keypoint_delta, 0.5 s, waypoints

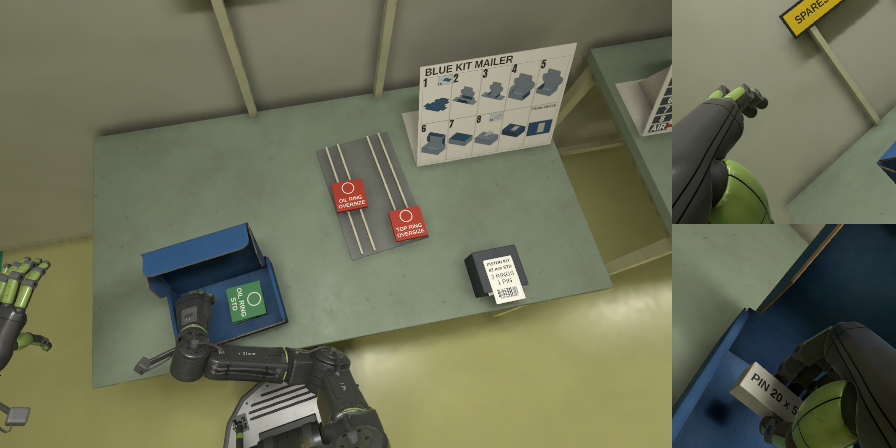R -343 1053 143, -4 99 12, -31 -12 94, 21, tips 15 27 124, 21 64 125, 4 62 126, -12 60 122, -28 59 109. L -526 778 123, 13 80 58, -16 59 -79, 96, tips 15 36 106, 21 -130 107, 4 -131 108, -12 -131 104, -30 -124 84. Base. Camera 1945, 0 94 34, 100 0 0

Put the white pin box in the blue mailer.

R495569517503497488512507461t500516495i499493497m500496499r500497499l500500500 L499500500501500500500500500t500500499i500500500m500500500r500500500l500498499 B500500500
